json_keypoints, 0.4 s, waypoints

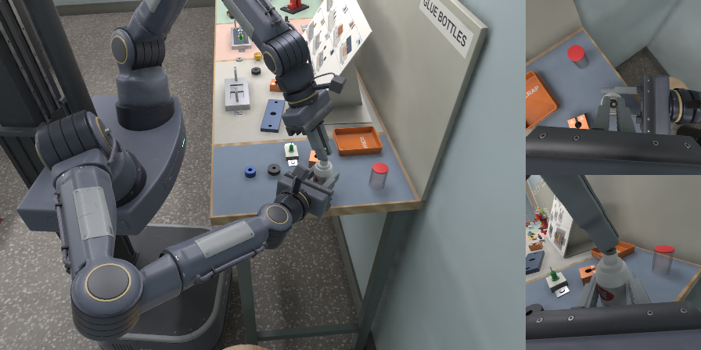R 553 -101 42, 49 85 -17, 87 -50 0, 40. L 545 -109 114, 38 -24 -89, -53 -85 0, 9. Base. Camera 486 -771 681, -8 72 -69, 100 8 -3
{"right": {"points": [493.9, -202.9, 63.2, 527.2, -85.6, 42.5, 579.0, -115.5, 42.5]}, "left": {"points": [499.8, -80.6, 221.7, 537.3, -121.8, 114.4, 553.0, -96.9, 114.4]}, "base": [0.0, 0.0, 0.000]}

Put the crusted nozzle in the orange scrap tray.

{"right": {"points": [494.1, -202.6, 63.4, 530.6, -87.2, 42.5, 576.0, -113.5, 42.4]}, "left": {"points": [512.0, -57.1, 246.7, 554.0, -92.7, 139.3, 565.8, -69.1, 139.3]}}
